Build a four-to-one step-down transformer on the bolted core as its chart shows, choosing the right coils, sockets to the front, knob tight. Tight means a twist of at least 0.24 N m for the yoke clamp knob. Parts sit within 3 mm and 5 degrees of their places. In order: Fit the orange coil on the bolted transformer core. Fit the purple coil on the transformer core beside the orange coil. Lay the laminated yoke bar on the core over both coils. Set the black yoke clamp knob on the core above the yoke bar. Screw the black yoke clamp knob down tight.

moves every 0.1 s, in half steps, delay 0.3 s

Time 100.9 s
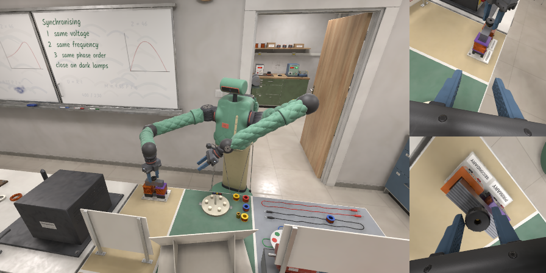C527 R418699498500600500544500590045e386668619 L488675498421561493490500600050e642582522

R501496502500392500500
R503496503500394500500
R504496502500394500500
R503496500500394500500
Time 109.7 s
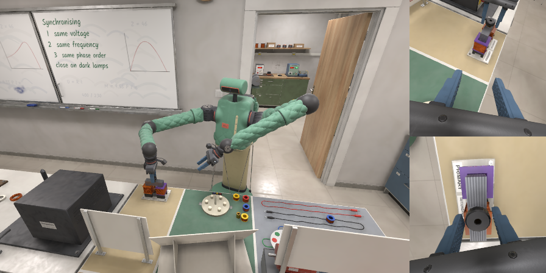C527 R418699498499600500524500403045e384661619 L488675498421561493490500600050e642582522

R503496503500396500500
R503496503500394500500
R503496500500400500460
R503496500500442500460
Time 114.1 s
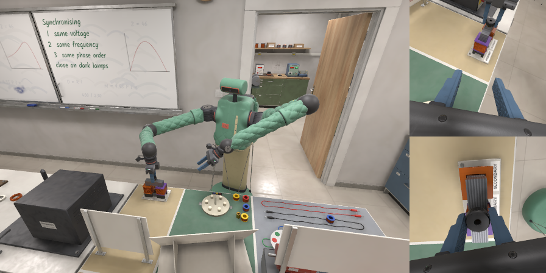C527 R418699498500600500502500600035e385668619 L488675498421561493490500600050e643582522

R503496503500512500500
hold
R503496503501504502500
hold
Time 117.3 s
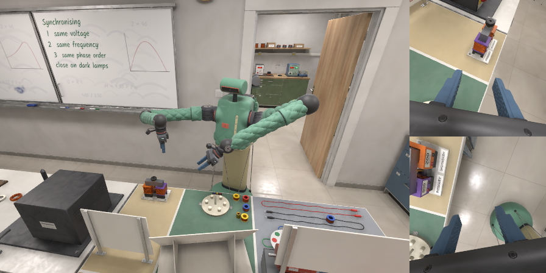C527 R426673548499600499459500591055e371651656 L488674499421561492490500600050e643582521

Le499524486
hold
hold
hold
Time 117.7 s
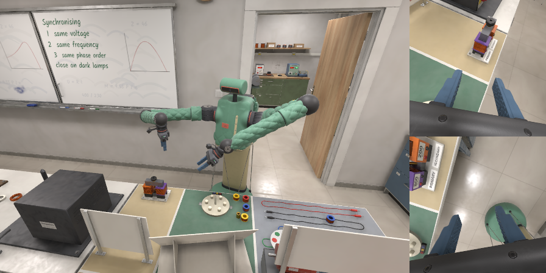C527 R426672550500600500457500590055e371651658 L488675498421561493490500600050e643582521

hold
hold
hold
hold
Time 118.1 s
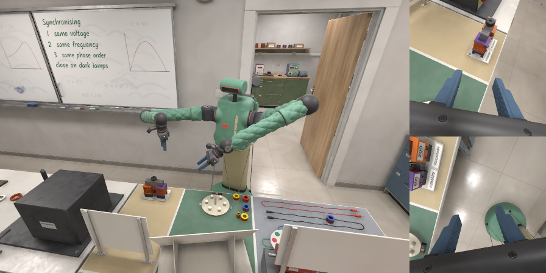C527 R426672550500600500457500590055e371651658 L488675498421561493490500600050e643583521

hold
hold
hold
hold
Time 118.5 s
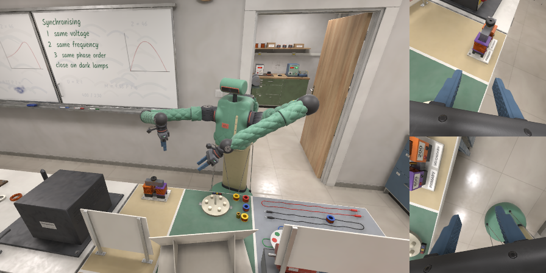C527 R426672550500600500457500590055e371651658 L488675498421561493490500600050e643583521

hold
hold
hold
hold
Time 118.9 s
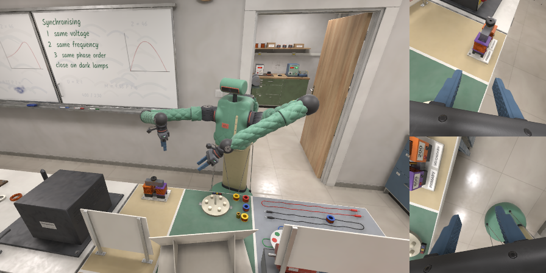C527 R426672550500600500457500590055e371651658 L488675498421561493490500600050e643583521

done
